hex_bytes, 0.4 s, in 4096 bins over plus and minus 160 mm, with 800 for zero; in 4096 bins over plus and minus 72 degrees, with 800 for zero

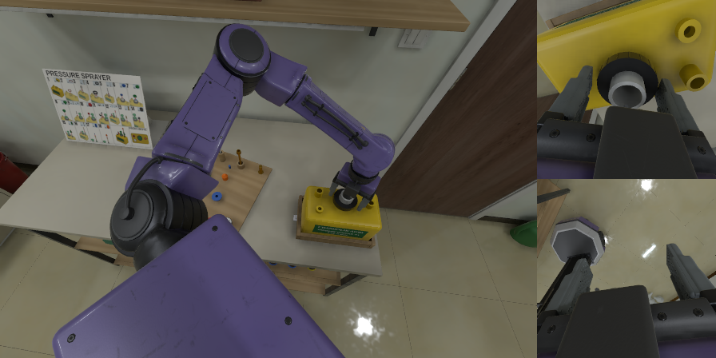R 652 282 -250, 0 100 0, 67 0 -74, 94. L 235 577 321, 0 100 0, -83 0 56, 80. Base. Head 48 56. Camera 747, 0 83 56, 100 0 0

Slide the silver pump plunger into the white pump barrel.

80080080080080080000080080479F8007FE4B225F800800800800800
